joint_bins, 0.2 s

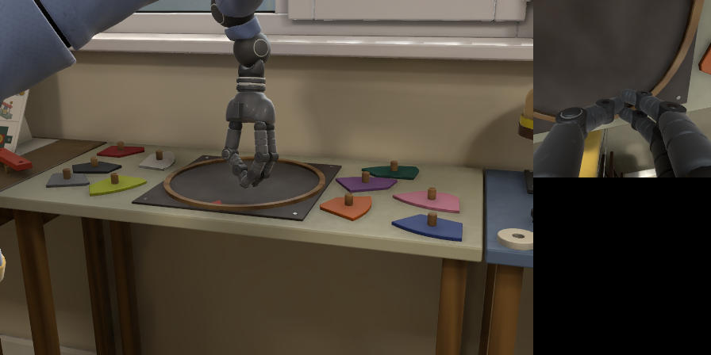R joints 123 26 -131 108 -67 30 -113, 690 -180 53, -20 -10 -98, 13 -99 8, 0, tips 0 -9 176, 15 7 177, -15 5 178. Torso joints 593. Base. Camera -231 -1037 455, 72 63 -31, 65 -76 -2

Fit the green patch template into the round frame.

132 129 130 127 124 133 128 1 128 124 128 128 131 128 128 132 128 128 128 128 128
